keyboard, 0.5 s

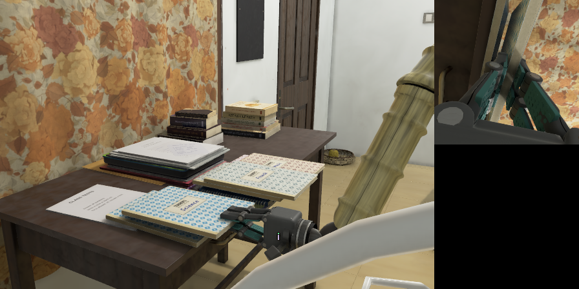R 29 390 810, -87 0 50, 0 -100 0, 10. Base. Camera 426, 0 27 96, 100 1 0

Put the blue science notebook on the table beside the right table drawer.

> d30 r65 w54 x10
